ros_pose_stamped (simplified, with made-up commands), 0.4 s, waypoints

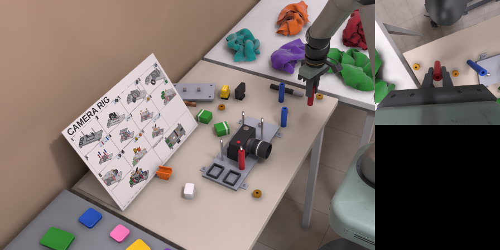R 356 -223 90, 1 0 -100, 26 97 0, 20. Base. Camera -24 941 1063, 47 -57 -68, -83 -55 -10
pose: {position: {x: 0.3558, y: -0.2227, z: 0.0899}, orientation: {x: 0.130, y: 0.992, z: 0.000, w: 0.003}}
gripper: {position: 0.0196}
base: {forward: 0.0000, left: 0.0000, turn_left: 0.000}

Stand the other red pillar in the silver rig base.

pose: {position: {x: 0.3923, y: -0.1274, z: 0.1537}, orientation: {x: 0.074, y: 0.997, z: -0.001, w: 0.000}}
gripper: {position: 0.0137}
